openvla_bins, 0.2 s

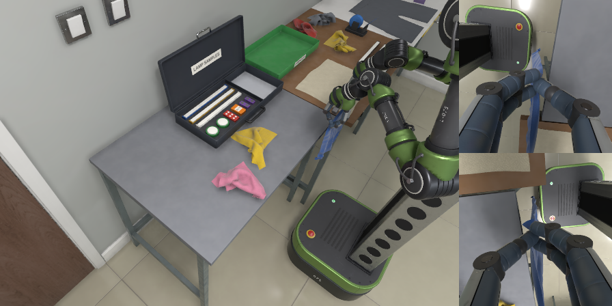R 522 -236 1252, -3 65 76, 77 49 -40, 0, tips 0 -5 146, 12 3 148, -12 3 147. L 392 -115 1144, -3 65 76, -78 -49 39, 0, tips 0 6 145, 12 -3 147, -12 -5 147. Base. Camera 1761, 5 -63 -77

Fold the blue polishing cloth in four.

115 124 138 128 128 128 0 128 128 128 128 128 128 128 128 128 115 123 138 128 128 128 0 128 128 128 128 128 128 128 128 128 128 128 128
